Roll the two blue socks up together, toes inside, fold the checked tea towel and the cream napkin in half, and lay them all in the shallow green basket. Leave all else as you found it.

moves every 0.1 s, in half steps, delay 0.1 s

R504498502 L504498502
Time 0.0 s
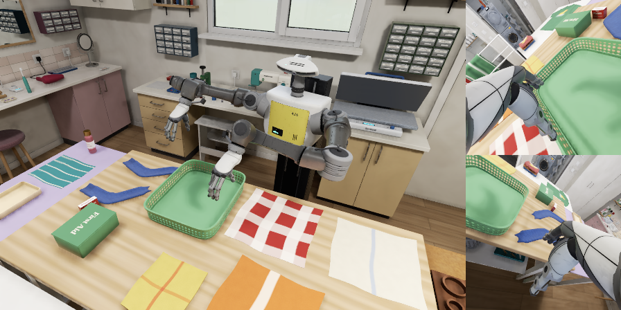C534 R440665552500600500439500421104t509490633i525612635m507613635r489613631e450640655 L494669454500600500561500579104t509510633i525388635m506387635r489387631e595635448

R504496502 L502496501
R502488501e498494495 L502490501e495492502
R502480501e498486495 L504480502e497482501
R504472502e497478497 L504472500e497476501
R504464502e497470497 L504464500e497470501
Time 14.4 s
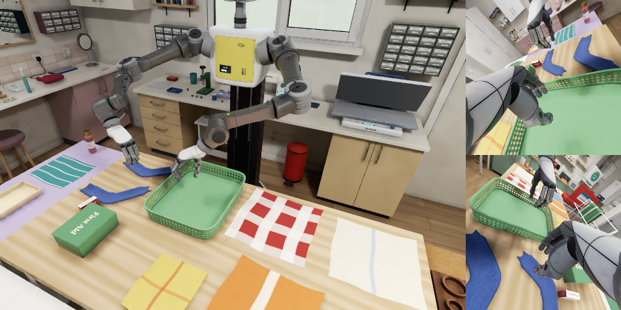C534 R393662491504600496572494431034t514526634i525576635m506576635r489576631e367598595 L456665470493600499599508513046t514480634i525418636m506418635r489418631e561594508

B502428530
B502429529
B501430528
B501432528
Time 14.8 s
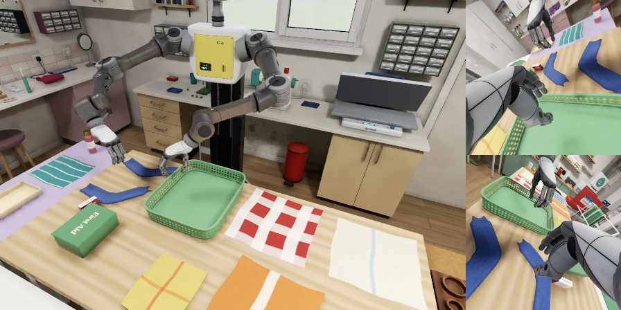C534 R380662491504600497577494436034t514526634i525576635m506576635r489576631e348598593 L444665475493600499598508520046t514480634i525418636m506418635r489418631e548594520

B501434527
B501435526
B501438525
B501441524
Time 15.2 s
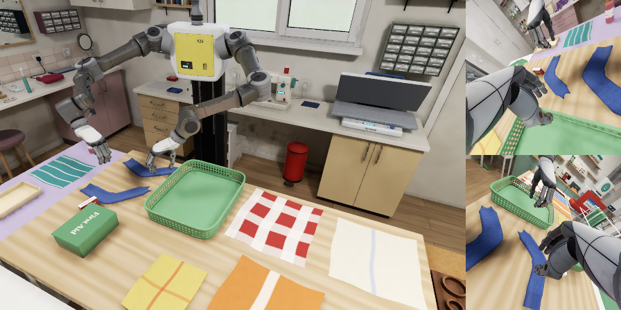C534 R365662491505600497582494443034t514526634i525576635m506576635r489576631e325598590 L430665481493600498596507528046t514480634i525418636m506418635r489418631e530594534

B500445522
B500449521
B501453520
B501457517
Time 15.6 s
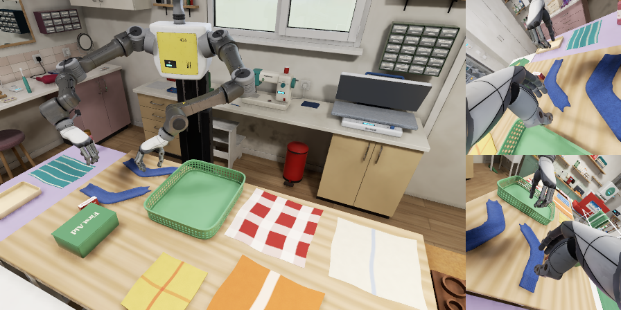C534 R353662490505600497586494449034t514526634i525576635m506576635r489576631e307598585 L419665484493600498593507535046t514480634i525418636m506418635r489418631e515594544

B500462515
B500466514
B500471512
B500477510
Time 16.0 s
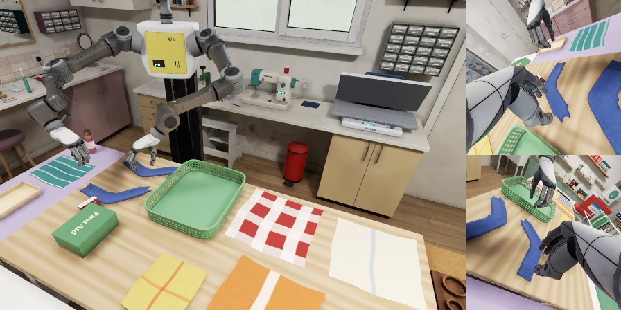C534 R344662488505600498588494453034t514526634i525576635m506576635r489576631e293598581 L410665485493600497592507539046t514480634i525418636m506418635r489418631e504594550

B500482507
B500487505
B500493503
hold
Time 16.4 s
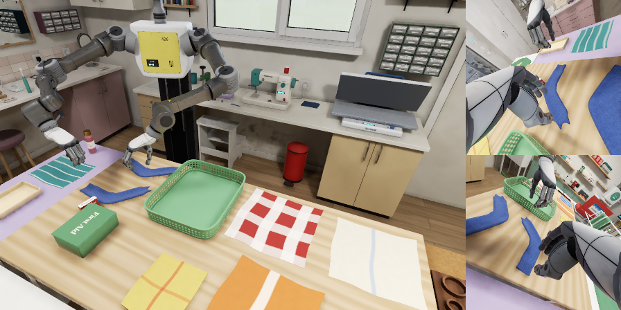C534 R340662487505600498589494455034t514526634i525576635m506576635r489576631e287598579 L406665486493600497591507542046t514480634i525418636m506418635r489418631e498594553

hold
R509532500 L503530499
R511570494 L499562493
R513596491 L495584487
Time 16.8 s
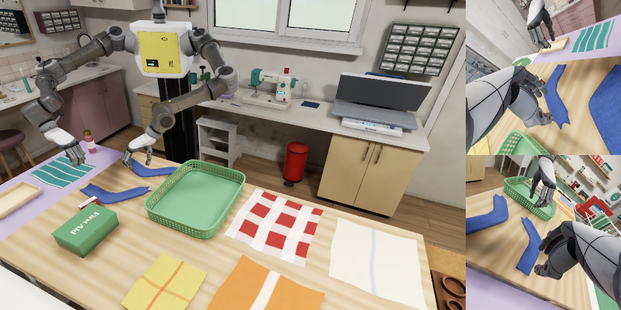C534 R341665487505600498589494456034t514526634i525576635m506576635r489576631e288600579 L407667486493600497591508542046t514480634i525418636m506418635r489418631e497596553

R514600489499502502500 L496590485
R514596493 L498586490498502499500
R512580497 L500574496
R508564501e554528483 L502560501
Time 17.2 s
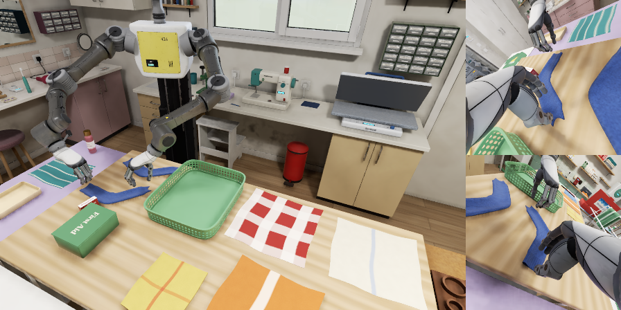C534 R344689484505600499589495455034t514526634i525576635m506576635r489576631e302613575 L405689482493600498591507541046t514480634i525418636m506418635r489418631e486609555

R503548503e544518485 L503548503
R501524503 L501526503
hold
R503514503 Lt500500501
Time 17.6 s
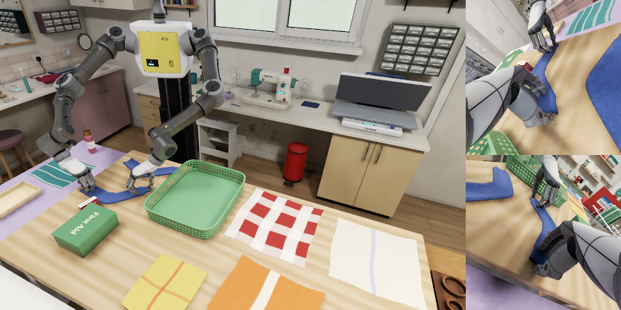C534 R344696484504600498589495455033t515526634i525576635m506576635r489576631e306615574 L406696482493600497591507541045t514480633i525418636m506418635r489418631e482612555

Lt500500501
Rt500502500i500498500m500499500r500498500 Li500502500m500502500r500502500
R501512503t501505500i500495500m500496500r500495500 L499512502t501496501i500506500m500505500r500505500
R504512502r500495500 L497512501m500505500r500505500
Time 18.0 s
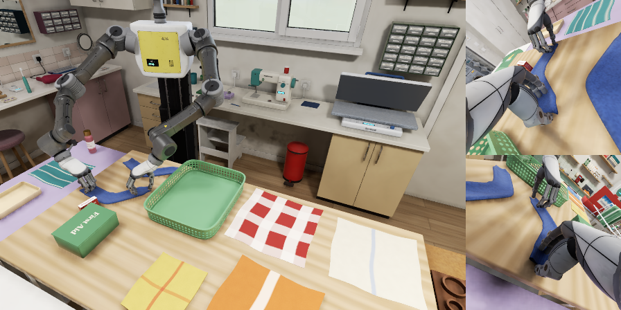C534 R344696484503600498589496455034t515526634i525576635m506576635r489576631e307615574 L406696482494600497591506541045t514480634i525419636m506419635r489418631e481612555

R506512501i500495500m500496500r500495500 L496512500i500506500m500505500r500505500
Rt501505500i500495500m500496500r500495500 L496512500t501494500i500506500m500505500r500505500
R506510501t501506500i500495500m500496500r500495500 L494512499i500506500m500505500r500505500
R507510499t501507500i500494500m500496501r500495500 L494512499t501492500i500506500m500505500r500505500
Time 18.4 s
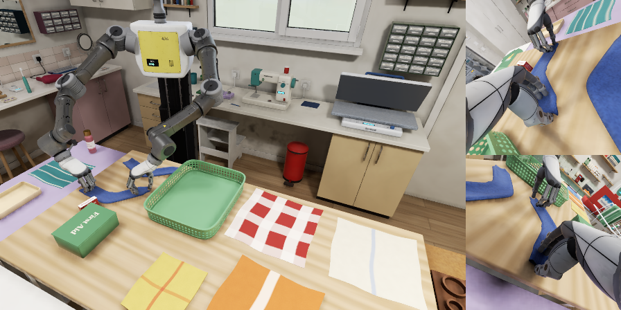C534 R345696484503600498589496455028t514526635i525569636m506570635r489569631e308615573 L405695482495600497591506541039t513482635i525427636m506426635r489426631e480612555

R509510500t501508500i500494500m500496501r500495500 L494510499i500506500m500505500r500505500
Rt502510499i500494500m500495500r500495500 L494510499t502490499i500506500m500505500r500505500
R507510499t502512499i500494500m500494500r500495500 L494510499t502488499i500506500m500505500r500505500
R509510500t502513499i500494500m500494500r500495500 L494510499i500506500m500505500r500505500
